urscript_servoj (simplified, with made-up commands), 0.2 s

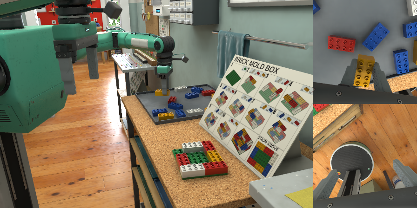R joints 127 58 -93 128 -57 100 -108, 382 -239 306, 0 0 -100, 0 -100 0, 110. L joints 84 80 -85 120 88 -90 36, 458 418 84, -1 0 -100, -8 -100 0, 30. Torso joints 547. Base. Camera 649 -786 451, -18 92 -33, 98 18 -5
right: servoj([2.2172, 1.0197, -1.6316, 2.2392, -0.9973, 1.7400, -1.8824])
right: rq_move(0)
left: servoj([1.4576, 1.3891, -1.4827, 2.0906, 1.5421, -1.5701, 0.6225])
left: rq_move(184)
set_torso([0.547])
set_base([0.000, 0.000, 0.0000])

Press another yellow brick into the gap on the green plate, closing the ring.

right: servoj([2.2181, 1.0202, -1.6309, 2.2391, -0.9963, 1.7402, -1.8827])
left: servoj([1.4591, 1.2661, -1.4792, 2.1109, 1.5377, -1.5806, 0.6370])
left: rq_move(207)
set_base([0.000, 0.000, 0.0001])
